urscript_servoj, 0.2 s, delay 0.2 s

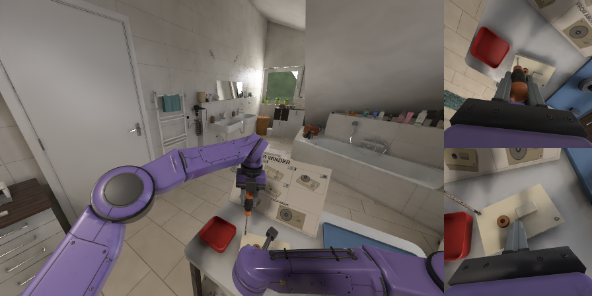R joints 101 21 74 116 17 113 80, 489 -42 56, 65 -21 -73, -31 -95 0, 0. L joints 124 5 61 58 97 108 14, 570 23 211, 0 0 -100, 8 -100 0, 29. Torso joints 686. Base. Camera 137 21 590, 90 21 -38, 23 -97 0
servoj([1.7600, 0.3612, 1.2849, 2.0318, 0.3009, 1.9772, 1.3880]) # right
rq_move(255) # right
servoj([2.1699, 0.0788, 1.0664, 1.0210, 1.6951, 1.8901, 0.2497]) # left
rq_move(176) # left
set_torso([0.686])
set_base([0.000, 0.000, 0.0000])

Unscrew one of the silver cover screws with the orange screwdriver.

servoj([1.7390, 0.3633, 1.2798, 2.0185, 0.3072, 1.9610, 1.3862]) # right
servoj([2.1522, 0.0919, 1.0979, 1.0227, 1.6530, 1.9077, -0.8973]) # left
rq_move(255) # left
set_base([0.000, 0.000, -0.0002])
